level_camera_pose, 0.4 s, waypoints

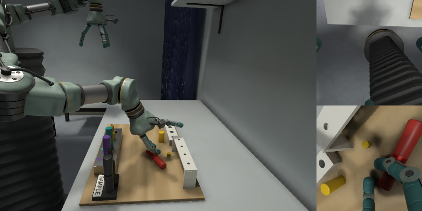R 6 360 592, 44 88 16, -82 47 -32, 84, tips 0 -114 125, 22 4 149, -13 6 148. L -302 39 1012, 0 100 0, 61 0 -79, 142, tips 0 82 147, 71 -41 147, -71 -41 147. Base. Camera 400, 1 33 94, 100 -4 0
R502590398544588516418547468084t500500500i500500500m500500500 L425510503500600500561500421142t500500500i500500500m500500500 B500500500

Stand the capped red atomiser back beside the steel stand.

R498591399544588516417547469079t500503501i490508499m500500499
